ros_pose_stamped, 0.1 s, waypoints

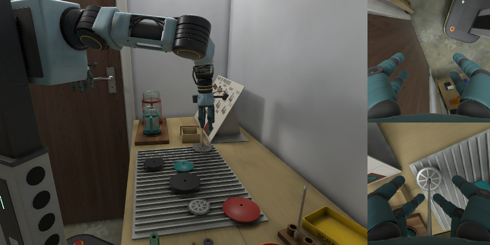R 405 -457 888, 2 -8 -100, -98 -22 0, 78, tips 19 -47 131, 19 47 131, -19 16 131, -19 -15 131. L 383 203 999, 0 0 -100, -97 -26 0, 80, tips 19 48 131, 19 -48 131, -19 -48 131, -19 48 131. Base. Camera -470 -758 1201, 86 40 -32, 42 -91 -1
right_pose: {position: {x: 0.4050, y: -0.4573, z: 0.8881}, orientation: {x: 0.779, y: -0.626, z: 0.030, w: 0.025}}
right_gripper: {position: 0.0780}
right_thumb: {thumb_x: 0.0188, thumb_y: -0.0473, thumb_z: 0.1311}
right_index: {index_x: 0.0186, index_y: 0.0469, index_z: 0.1313}
right_middle: {middle_x: -0.0186, middle_y: 0.0156, middle_z: 0.1312}
right_ring: {ring_x: -0.0186, ring_y: -0.0154, ring_z: 0.1313}
left_pose: {position: {x: 0.3829, y: 0.2028, z: 0.9992}, orientation: {x: -0.794, y: 0.608, z: 0.001, w: 0.002}}
left_gripper: {position: 0.0799}
left_thumb: {thumb_x: 0.0190, thumb_y: 0.0480, thumb_z: 0.1312}
left_index: {index_x: 0.0186, index_y: -0.0480, index_z: 0.1313}
left_middle: {middle_x: -0.0186, middle_y: -0.0481, middle_z: 0.1315}
left_ring: {ring_x: -0.0186, ring_y: 0.0482, ring_z: 0.1314}
base: {forward: 0.0000, left: 0.0000, turn_left: 0.000}

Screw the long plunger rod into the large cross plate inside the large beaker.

right_pose: {position: {x: 0.4116, y: -0.4544, z: 0.8864}, orientation: {x: 0.890, y: -0.455, z: 0.036, w: 0.019}}
right_gripper: {position: 0.0784}
right_thumb: {thumb_x: 0.0188, thumb_y: -0.0467, thumb_z: 0.1311}
right_index: {index_x: 0.0186, index_y: 0.0465, index_z: 0.1312}
right_middle: {middle_x: -0.0186, middle_y: 0.0147, middle_z: 0.1309}
right_ring: {ring_x: -0.0186, ring_y: -0.0151, ring_z: 0.1310}
left_pose: {position: {x: 0.3835, y: 0.2026, z: 0.9989}, orientation: {x: -0.799, y: 0.602, z: 0.001, w: 0.001}}
left_gripper: {position: 0.0797}
left_thumb: {thumb_x: 0.0190, thumb_y: 0.0482, thumb_z: 0.1312}
left_index: {index_x: 0.0186, index_y: -0.0483, index_z: 0.1312}
left_middle: {middle_x: -0.0186, middle_y: -0.0484, middle_z: 0.1314}
left_ring: {ring_x: -0.0186, ring_y: 0.0480, ring_z: 0.1313}
base: {forward: -0.0005, left: -0.0004, turn_left: 0.000}
